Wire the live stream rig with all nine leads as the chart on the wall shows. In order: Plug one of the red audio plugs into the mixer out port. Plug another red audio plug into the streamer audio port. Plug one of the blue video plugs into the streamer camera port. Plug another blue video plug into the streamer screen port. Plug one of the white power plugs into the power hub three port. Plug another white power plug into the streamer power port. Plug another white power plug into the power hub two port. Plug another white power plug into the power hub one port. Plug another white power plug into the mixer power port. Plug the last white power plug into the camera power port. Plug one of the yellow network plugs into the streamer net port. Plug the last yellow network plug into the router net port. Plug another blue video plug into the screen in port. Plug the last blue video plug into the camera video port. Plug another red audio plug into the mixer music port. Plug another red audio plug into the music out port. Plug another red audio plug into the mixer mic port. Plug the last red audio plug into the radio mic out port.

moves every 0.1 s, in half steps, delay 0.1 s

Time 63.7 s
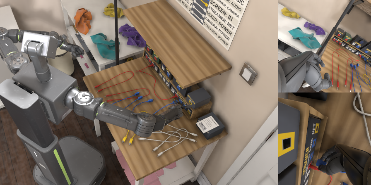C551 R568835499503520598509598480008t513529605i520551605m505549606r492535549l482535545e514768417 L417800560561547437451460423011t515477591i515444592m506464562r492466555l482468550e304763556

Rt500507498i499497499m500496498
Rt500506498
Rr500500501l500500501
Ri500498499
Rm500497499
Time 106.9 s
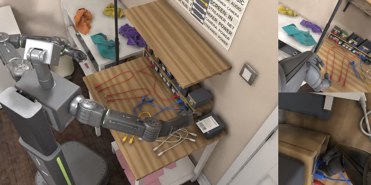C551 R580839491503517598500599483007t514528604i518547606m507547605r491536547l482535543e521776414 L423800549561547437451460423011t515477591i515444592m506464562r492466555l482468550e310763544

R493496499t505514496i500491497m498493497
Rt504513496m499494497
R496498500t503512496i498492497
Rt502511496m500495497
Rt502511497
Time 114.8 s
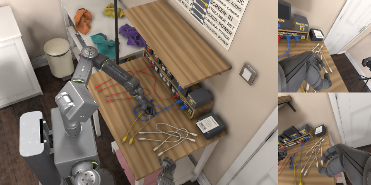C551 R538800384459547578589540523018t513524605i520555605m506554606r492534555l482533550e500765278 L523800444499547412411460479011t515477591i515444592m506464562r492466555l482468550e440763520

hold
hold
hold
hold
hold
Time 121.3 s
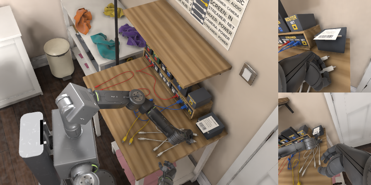C551 R538800382459547578589540522018t513524605i520555605m506554606r492534555l482533550e499765276 L589848440546587484468500405002t515473590i516453592m506463558r492466552l482467547e502784465

Lt500493498i501507497r500500498l500500498
Lt500492497i501508496m500500497r500500498
Lt501490496i502509495r500500498l500499498
L496496502t501489495i502510494r500499498
L496492502t501488494i502511493m500499499
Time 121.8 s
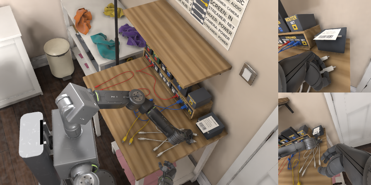C551 R538800382459547578589540522018t513524605i520555605m506554606r492534555l482533550e499765276 L588848440546587484468500405001t515472590i517453592m506463554r492466549l482466544e502784465

L498480501t501490495i501510494m500499499r500499499l500499499e503484503
L499466503t501494497i499507497m500499499r500499499
L498444505t501495498i500505498
L493424509498498501500
L483420527496494502500r500499499
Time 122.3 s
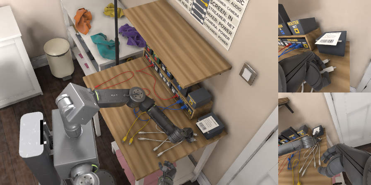C551 R538800382459547578589540522018t513524605i520555605m506554606r492534555l482533550e498765276 L588841440546587484468500405003t514473591i516453592m506462553r492465548l482465543e502780468

L472426547495488504500t501493497i501507497e490448552
L458448575493480505500t501492496i501508496e485438561
L446470597490474507500t501491496i501509495e477428569
L438486614488468507500t502489495i502509494e468432573
L433494623486466508500t501488494i502510493e459450577
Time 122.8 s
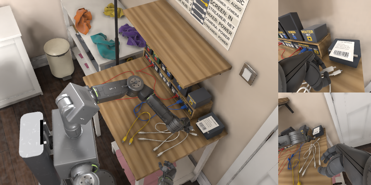C551 R538800382459547578589540522018t513524605i520555605m506554606r492534555l482533550e498765276 L581831454546588486480495402002t515473591i516454592m506462553r492464547l482465543e499768480

L430498626486466508500e456456574
L429500627486466508500e448466575
L429500627486464508500t502488494i500510494e444474572
L429500627486464508500e439486570
L430498626485464506500e436494569
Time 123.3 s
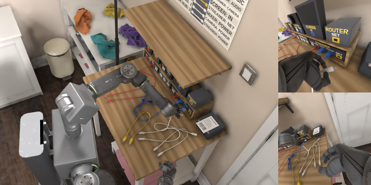C551 R538800382459547578589540522018t513524605i520555605m506554606r492534555l482533550e498765276 L568831478545589488503485401002t513472591i517454591m506462553r492464547l482465543e488761495

L430500626485464506500e432498564
L430498626486464504500e430498561
L430500624486466504500t503491496i501507497e431500556
L430498624486466502500t503494497i500504498e430500550
L432498623486466502500t502494497e432502545
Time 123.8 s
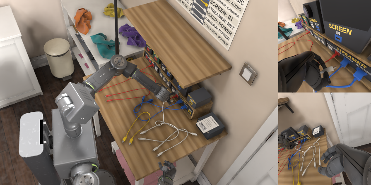C551 R538800382459547578589540522018t513524605i520555605m506554606r492534555l482533550e499765276 L555831503545589490527476407002t515473591i517454592m506462553r492464547l482465543e474761507

L432498623486464502500e434502539
L435500622487466499500e440504533
L446506613487468499500e456504524
L462512597489474500500
L487524575494482501500
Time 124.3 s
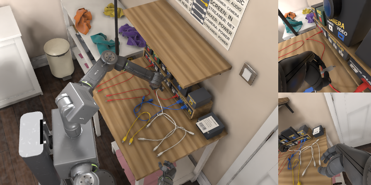C551 R538800382459547578589540522018t513524605i520555605m506554606r492534555l482533550e499765276 L544832525547588491546467418002t515473591i516453592m506462553r492464547l482465543e462762513

L511534556
L530538539500494500500i501506497
L536540528t500492496i501507496
L532532519t500491496i501508496
L525524513t501490495i502509495
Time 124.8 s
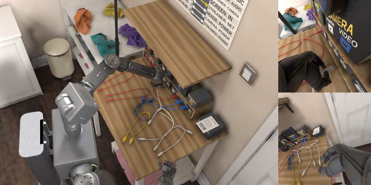C551 R538800382459547578589540522018t513524605i520555605m506554606r492534555l482533550e499765276 L548839534547588492550466420002t515472590i515453592m506462553r492464547l482465543e469766510

L514514507t501489495i502510494
Lt501490495i501509495
Lt501494497i499506497
Li500505497
hold
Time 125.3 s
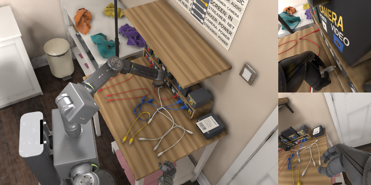C551 R538800382459547578589540522018t513524605i520555605m506554606r492534555l482533550e499765276 L550841535547588493550466420002t515473590i516454592m506462553r492464547l482465543e471768508

hold
hold
hold
L499498498
hold
hold
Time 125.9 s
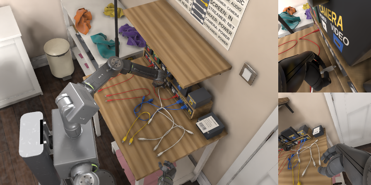C551 R538800382459547578589540522018t513524605i520555605m506554606r492534555l482533550e499765276 L550841535547588493550466420002t515473590i516453592m506462553r492464547l482465543e471768508

hold
hold
hold
hold
hold
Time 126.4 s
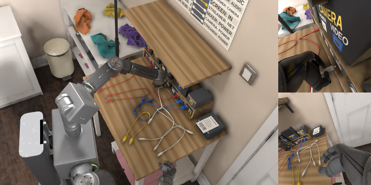C551 R538800382459547578589540522018t513524605i520555605m506554606r492534555l482533550e499765276 L550841535547588493550466420002t515473590i516453592m506462553r492464547l482465543e471768508

hold
hold
L502498499502498495500i500506497
L504496500504498489500t500493497
L505496502504496489500
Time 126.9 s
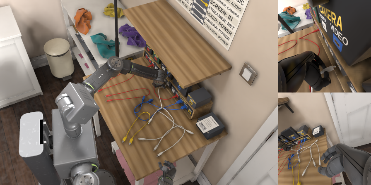C551 R538800382459547578589540522018t513524605i520555605m506554606r492534555l482533550e499765276 L551841535549587494550466420002t515473590i515453592m506462553r492464547l482465543e471768508

L506496504
L506498504
L506498504
L505498502
L505498502
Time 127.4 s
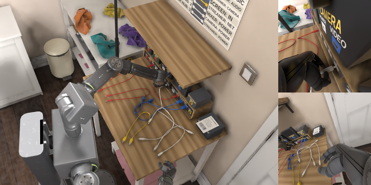C551 R538800382459547578589540522018t513524605i520555605m506554606r492534555l482533550e499765276 L552841536551586495550465421002t515473590i515453592m506462553r492464547l482465543e472768508

hold
hold
Lt501492497i501508496
Lt502490496i502509495
Lt502489495i502510494
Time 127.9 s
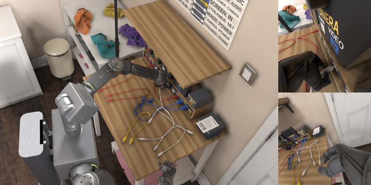C551 R538800382459547578589540522018t513524605i520555605m506554606r492534555l482533550e499765276 L553841536552586495550465421002t514472590i515453592m506462553r492464547l482465543e472768508

Lt502488494i503512493
Lt502487493i502513492
L500498500t502484491i502515490
L500498500503500497500t504477485i505521483
L501498502504498494500t504476483i506522481
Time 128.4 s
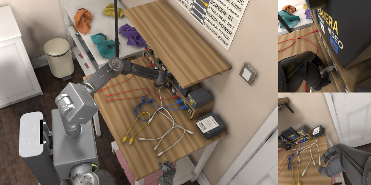C551 R538800382459547578589540522018t513524605i520555605m506554606r492534555l482533550e499765276 L553841536552585496550466421001t514472590i516454592m506462553r492464547l482465543e472768508

L503498503504498494500t504475483i506523481
L506498504t504475482
L509498505i506523480
L511498504
L513498505
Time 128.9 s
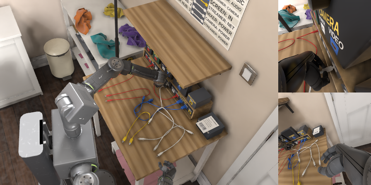C551 R538800382459547578589540522018t513524605i520555605m506554606r492534555l482533550e499765276 L554840537554584497550466420000t513471590i515453592m506462553r492464547l482465543e472769507

L513498505
L515498504
L516498506
L515498504
hold
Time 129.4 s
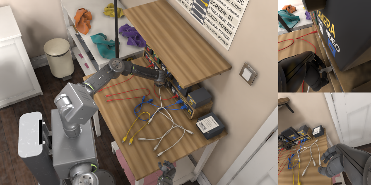C551 R538800382459547578589540522018t513524605i520555605m506554606r492534555l482533550e499765276 L554840538554584498550466421000t510470589i515453592m506462553r492464547l482465543e474769506

hold
hold
hold
L506496498501500497500
L500498491500500496500
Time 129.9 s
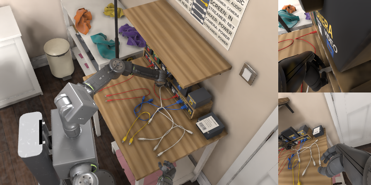C551 R538800382459547578589540522018t513524605i520555605m506554606r492534555l482533550e499765276 L555840538554584498550466421000t510470589i515453592m506462553r492464547l482465543e474769506

L498496490502500495500
L500496489502500495500
L501494493
L505494496501500497500
L506494498
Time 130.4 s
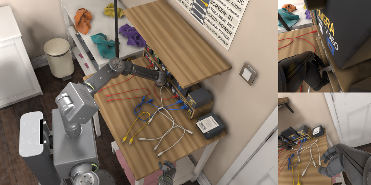C551 R538800382459547578589540522018t513524605i520555605m506554606r492534555l482533550e499765276 L555840537556583499550465421000t512470590i515453592m506462553r492464547l482465543e473769507

L506494499
L508496499
hold
hold
Lt506477483
hold
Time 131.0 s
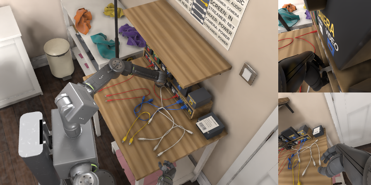C551 R538800382459547578589540522018t513524605i520555605m506554606r492534555l482533550e499765276 L556840537556583499550465421000t511470589i515452592m506462553r492464547l482465543e473769507

hold
L503496497t505481487i505522483
L502496495t504485491i504518487
L499496494t503489494i503515491
Lt503491495i503513492
L497496493t502492496i502512493
Lt501493497i502511494
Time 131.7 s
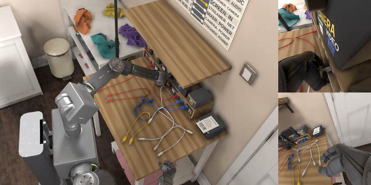C551 R538800382459547578589540522018t513524605i520555605m506554606r492534555l482533550e499765276 L555840537556583499550465421001t512471590i516452592m506462553r492464547l482465543e473769507

Lt501494497i502510495
Lt500494497i500509495
hold
Lt500495498i498508495
hold
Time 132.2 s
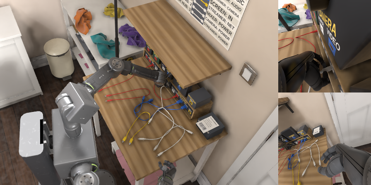C551 R538800382459547578589540522018t513524605i520555605m506554606r492534555l482533550e499765276 L555840537556583499550465421001t513471590i517452593m506462553r492464547l482465543e472769507

hold
hold
L497498499
hold
hold
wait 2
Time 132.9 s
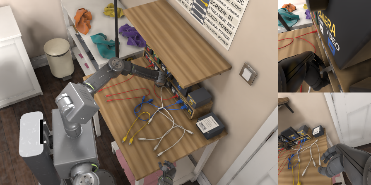C551 R538800382459547578589540522018t513524605i520555605m506554606r492534555l482533550e498765276 L555840537557582499550465421002t512472590i515452592m506462553r492464547l482465543e472769508

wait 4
Lt500498499i501504498
Lt500501500i500500501
Li500499500
Lt500501500i500498500
Lt500502500i500498499
Lt500504500i500497499
Lt501505500i499493499m500501504r500500501l500500502
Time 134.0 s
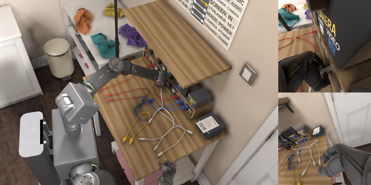C551 R538800382459547578589540522018t513524605i520555605m506554606r492534555l482533550e499765276 L555840537557582499550465420006t512474591i515450593m506462553r492464547l482465543e472769508

Lt501502500i499495499m500502506r500502505l500501503
Lt501500500m500501506r500501504
Lt501499500m500500505r500503504l501502505
L495494498m500499504r500502503
L492488497
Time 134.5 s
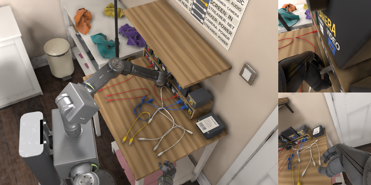C551 R538800382459547578589540522018t513524605i520555605m506554606r492534555l482533550e499765276 L555840537557582499550465420010t514477591i514444591m506464560r492467552l482467548e472769508

L480476494
L465462489r500499501l500500501
L446448482
L427436473
L417430464r500500501
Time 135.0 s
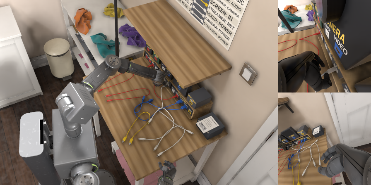C551 R538800382459547578589540522018t513524605i520555605m506554606r492534555l482533550e499765276 L550834535557582499550465420010t514476590i514444591m506463562r492467554l482467550e464765513

L410430458r500500501
L419440459
L435454465
L457470475
L475484487
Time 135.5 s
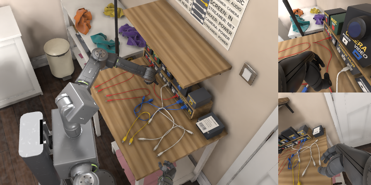C551 R538800382459547578589540522018t513524605i520555605m506554606r492534555l482533550e499765276 L535823528557582499549465420010t514476590i514444591m506463562r492467555l482467550e448761518

hold
hold
hold
L498498496t500501500i500499500
L507500486503504501500t500502500e514494496
L517502473503510501500e525494493
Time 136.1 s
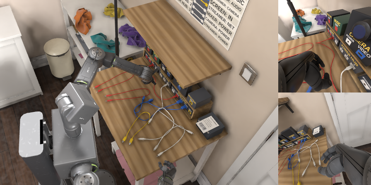C551 R538800382459547578589540522018t513524605i520555605m506554606r492534555l482533550e499765276 L533821527557582499550465420011t514477590i514444591m506463562r492467555l482467550e447761518

L537504449508522503500t500501500e544494490
L554508424511532504500e558496483
L571510402513542505500e573496477
L580512389515546504500e587500469
L586512382516550502500e589502464
